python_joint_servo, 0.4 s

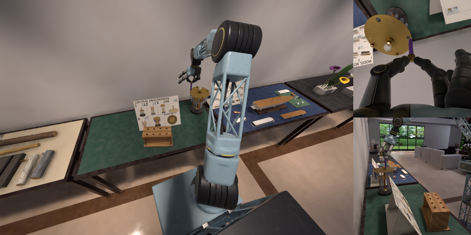R joints 31 35 14 84 -11 40 -79, 847 -310 400, 35 -12 -93, 42 91 5, 9, tips 0 -18 176, 30 110 168, 0 14 179, -30 109 168. Torso joints 664. Base. Head -22 48. Camera 13 173 964, 62 -25 -74, -38 -93 0
arm.servo_j([0.545, 0.613, 0.244, 1.472, -0.192, 0.694, -1.371])
arm.gripper.move(0.009)
arm.move_thumb(0.000, -0.018, 0.176)
arm.move_index(0.030, 0.110, 0.168)
arm.move_middle(0.000, 0.014, 0.179)
arm.move_ring(-0.030, 0.109, 0.168)
torso.move(0.664)
base.move(0.000, 0.000, 0.000)
head.move(-0.385, 0.837)

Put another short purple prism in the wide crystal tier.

arm.servo_j([0.544, 0.663, 0.226, 1.436, -0.199, 0.674, -1.357])
arm.gripper.move(0.000)
arm.move_thumb(0.000, -0.015, 0.174)
arm.move_index(0.030, 0.108, 0.169)
arm.move_middle(0.000, 0.008, 0.177)
arm.move_ring(-0.030, 0.109, 0.169)
